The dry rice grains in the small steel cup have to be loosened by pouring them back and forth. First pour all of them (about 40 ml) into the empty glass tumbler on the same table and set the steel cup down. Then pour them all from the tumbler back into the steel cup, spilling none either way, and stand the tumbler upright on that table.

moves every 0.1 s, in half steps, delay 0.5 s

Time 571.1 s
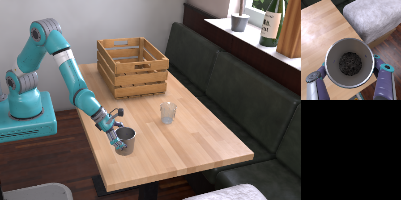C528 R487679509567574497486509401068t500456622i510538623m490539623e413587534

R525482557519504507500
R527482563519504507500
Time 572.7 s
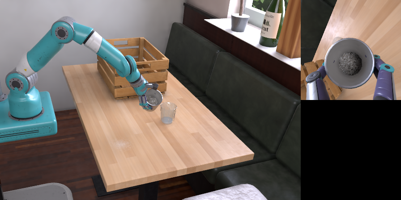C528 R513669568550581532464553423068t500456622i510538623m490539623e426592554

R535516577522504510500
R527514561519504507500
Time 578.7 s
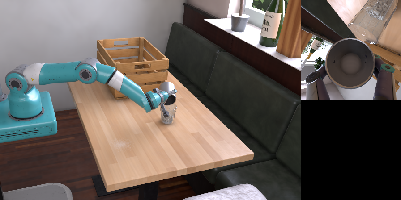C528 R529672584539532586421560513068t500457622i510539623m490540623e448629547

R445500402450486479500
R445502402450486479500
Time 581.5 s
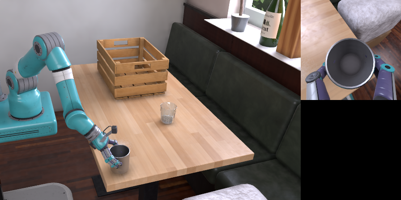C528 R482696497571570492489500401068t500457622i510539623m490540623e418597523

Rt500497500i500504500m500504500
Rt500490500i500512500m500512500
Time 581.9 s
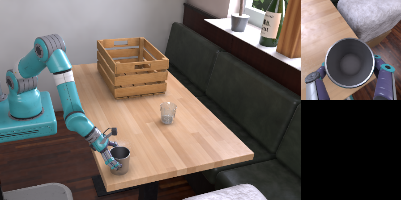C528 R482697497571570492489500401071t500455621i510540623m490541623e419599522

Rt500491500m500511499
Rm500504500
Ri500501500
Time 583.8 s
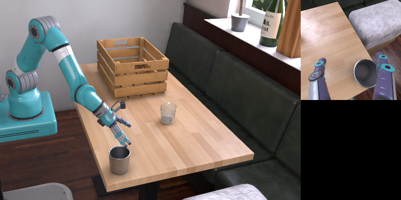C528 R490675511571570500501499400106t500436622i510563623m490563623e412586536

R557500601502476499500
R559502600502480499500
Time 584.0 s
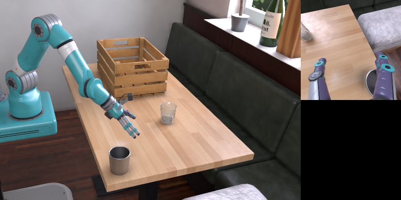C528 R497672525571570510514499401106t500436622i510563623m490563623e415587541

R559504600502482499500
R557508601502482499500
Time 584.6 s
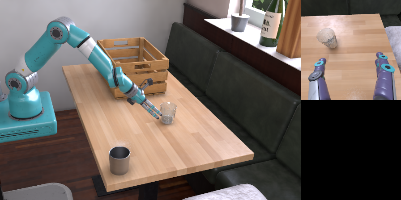C528 R514671554566570526537499407106t500436622i510563623m490563623e425591550

R532510556500496500500
R520506532
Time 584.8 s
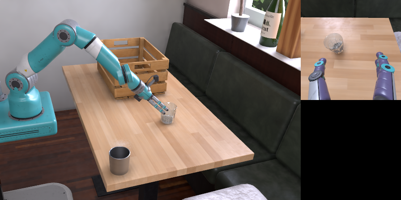C528 R520672565564570530543500410106t500436622i510563623m490563623e429595554

R512502516
hold
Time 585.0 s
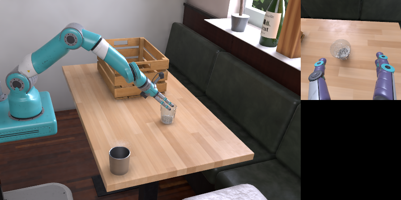C528 R526673576562570534548500412106t500436622i510563623m490563623e434600558

R501500502
hold
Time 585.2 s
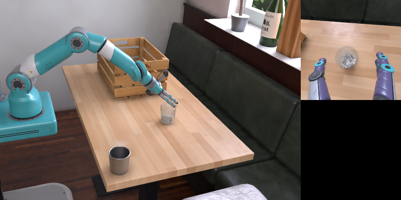C528 R530674584561570536550500414106t500436622i510563623m490563623e437604561

hold
R499514498t500506501i500495500m500495500
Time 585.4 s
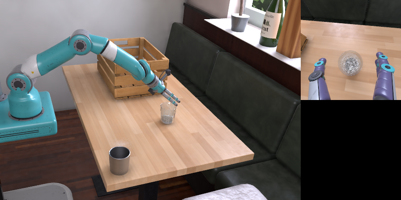C528 R533675589561571536551500414106t500436622i510563623m490563623e439607564

R497530499
R497548499
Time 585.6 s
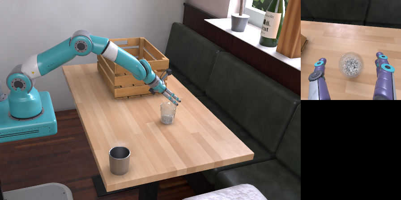C528 R533675589561571536551500414106t500436622i510563623m490563623e439607564

R497558499t500504500i500496500m500497500
R499560498i500496500m500496500
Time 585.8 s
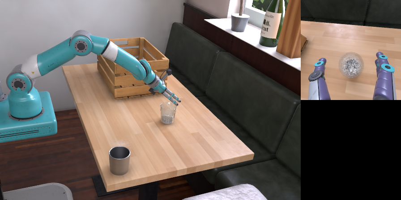C528 R533675589561571536551500414106t500436622i510563623m490563623e439607564

R499556498t500503500
R500546500t500505501i500496501m500496501
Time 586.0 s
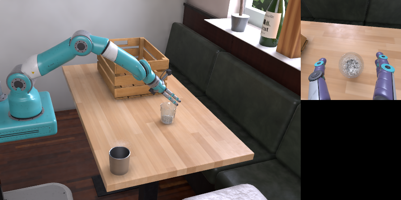C528 R533676589561570536551500414106t500437622i510562623m490562624e439607564

R500538500t500501499i500498499m500499499
R500526500t500502499i500496499m500497499
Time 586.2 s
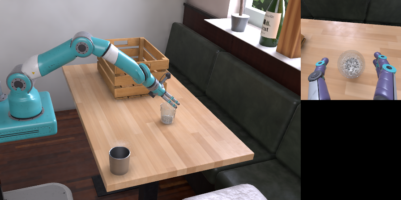C528 R533681589561571536551500414102t500442623i510558623m490558624e440609564

R500514500t500502499i500497499
R500504500t500503500m500497500
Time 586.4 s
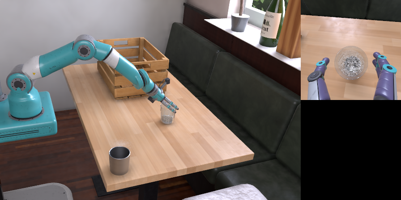C528 R532687589561571536551500414097t500444623i510555624m490556624e442612564

Rt500507501i500494501m500494501
Rt500501500i500499500m500498500
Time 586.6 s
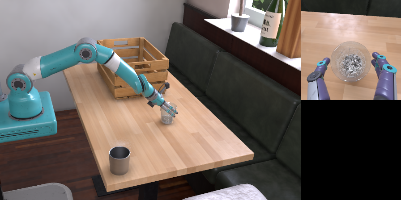C528 R532693589561571536551500414094t500445623i510553624m490554624e444615564

Rt500505501i500494501m500495501
Rt500500499i500498500m500498500
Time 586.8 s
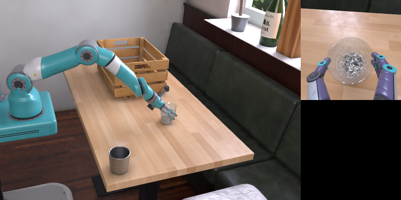C528 R532696589561571536551500414091t500447622i510551623m490552624e445617564

Rt500503500i500496500m500496500
Rt500502499i500496499
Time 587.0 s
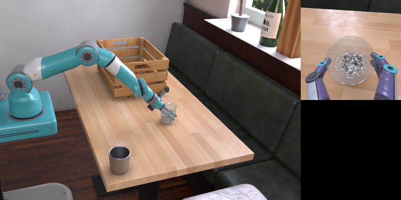C528 R532696589561570536551500414087t500448622i510549623m490551623e445618564

Rt500503500i500496500m500497500
Rt500503500i500495500m500496500
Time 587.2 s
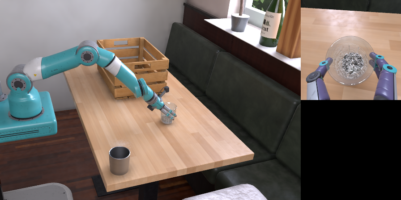C528 R532696589561570536551500414080t500452623i510546624m490547624e445618564

Rt500503500i500495500
Rt500503500i500499500m500496500
Rt500503500i500501500m500496500
Rt500504500i500501500m500496500
Rt500499500m500496500
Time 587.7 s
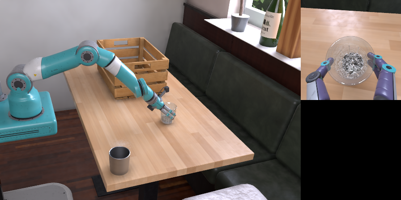C528 R532696589561570536551500414074t500454622i510542623m490544624e445617564

Rm500496500
Rt500507500i500494500
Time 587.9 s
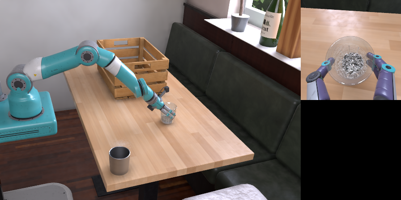C528 R532696589561570536551500414071t500456622i510541623m490542624e445617564

Rt500518499i500486500m500488499
Rt500528496i500479498m500481497
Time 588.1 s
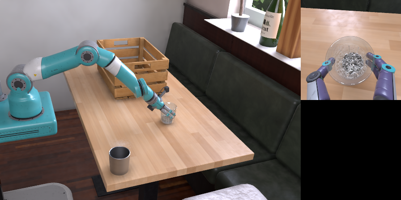C528 R532696589561570536551500414069t500457622i510541623m490540624e445617564

Ri500479498m500479497
R500500500t500528494i500478497m500478496
hold
Ri500478497
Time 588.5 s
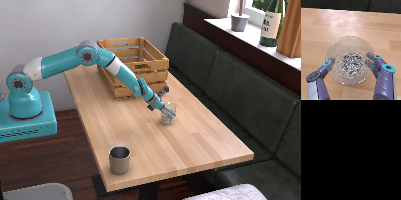C528 R532696589561570536551500414068t500457622i510541623m490538624e445617564

Rt500527495
hold
R500498500
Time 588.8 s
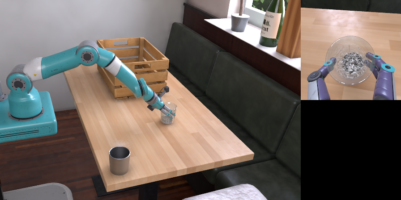C528 R532696589561570536551500414063t500460622i510539623m490537623e445618564

R500490500
R498478497
R491452485497500499500
R481432469494500501500
R471426448488502503500
R463434431480504505500
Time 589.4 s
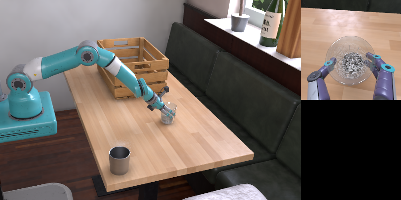C528 R532696589561570536551500414063t500460622i510539623m490537623e445617564

R457444421475504508500t500528494i500477497
R455454418473504509500
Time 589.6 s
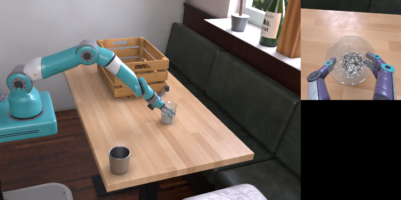C528 R532694589561570536551500414063t500460622i510539623m490537623e444616564

R453464414472506508500
R451470412474506507500
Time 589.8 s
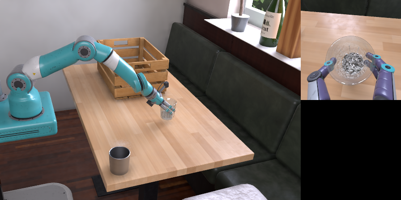C528 R531688586561571535551498414063t500460622i510539623m490537623e441611563

R450474411475504508500
R450480411474504511500
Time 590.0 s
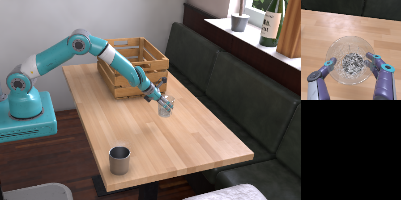C528 R527681579560574529550493414063t500460622i510539623m490537623e437603561

R450484411473506509500
R452486410475506508500
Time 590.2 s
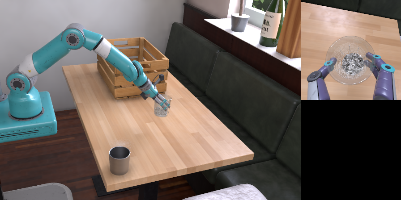C528 R522676570558579521549486414063t500460622i510539623m490537623e432598558

R452490410475504508500
R452492410476504510500
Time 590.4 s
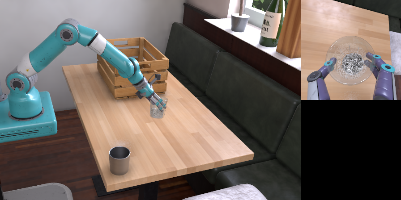C528 R517673561557581512548479415063t500460622i510539623m490537623e428593556

R450494411476504510500
R450498411476506510500
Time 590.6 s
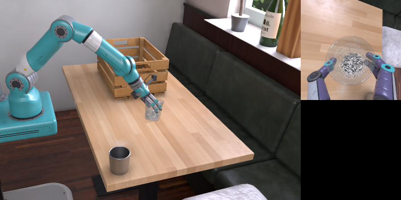C528 R512671551554584504548474416063t500460622i510539623m490537623e424590554

R451500412475506508500
R451504412476504510500
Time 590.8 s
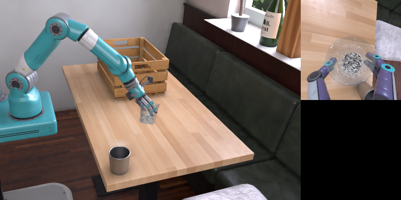C528 R506669542552585495547467418063t500460622i510539623m490537623e421588552

R451506412476504510500
R453508411476504510500
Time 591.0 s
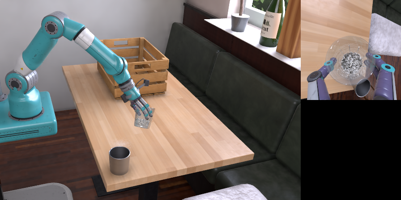C528 R501669532549586488547462420063t500460622i510539623m490537623e418586550

R454512413476504510500
R454516416476506510500
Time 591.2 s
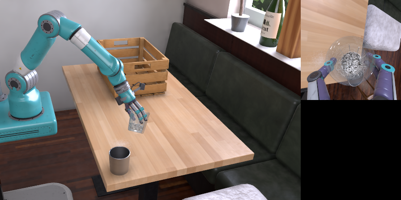C528 R496668522546586480547457423063t500460622i510539623m490537623e416585549

R459520424476506510500
R464522437479504508500
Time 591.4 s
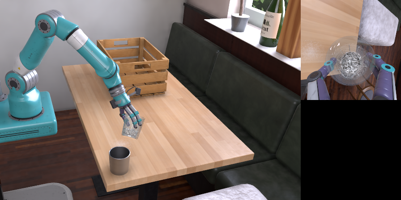C528 R491669513543586472547452426063t500460622i510539623m490537623e414584547

R474518453484502508500
R482514466487502506500
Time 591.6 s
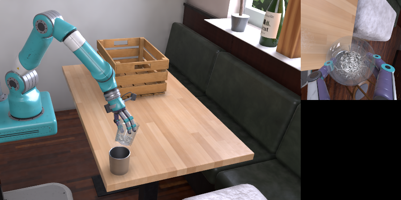C528 R486670504540584464548447430063t500460622i510539623m490537623e413584544

R490510480
R494504490497502502500
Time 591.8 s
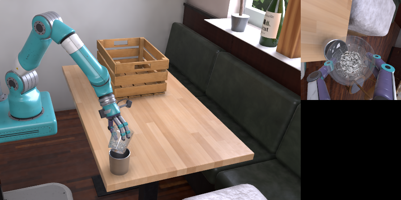C528 R481672495536582456549443434063t500460622i510539623m490537623e413585542

hold
R500500500498500501500
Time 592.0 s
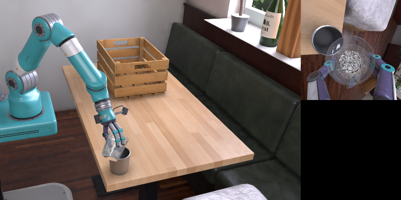C528 R477674488533580450550440437063t500460622i510539623m490537623e414586539

hold
hold
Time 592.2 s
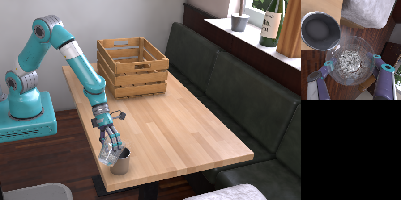C528 R475676484531578446551438440063t500460622i510539623m490537623e415587538

R498498501
hold
